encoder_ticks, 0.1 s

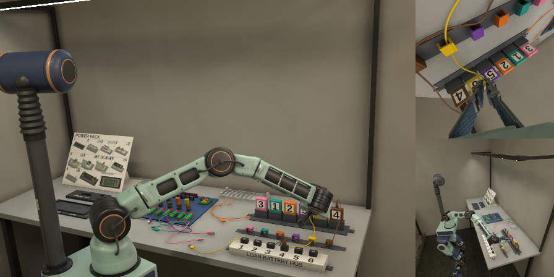R joints 28 67 -23 58 -90 -69 -88, 742 -284 950, 72 45 -52, -28 89 37, 8. Torso joints 359. Base. Camera -607 -933 1644, 74 63 -26, 64 -77 -6
2365,2808,1781,2707,1024,1262,1048,8,359,0,0,2048

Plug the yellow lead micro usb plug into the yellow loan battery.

2341,2747,1792,2823,1084,1340,1168,0,359,0,0,2048
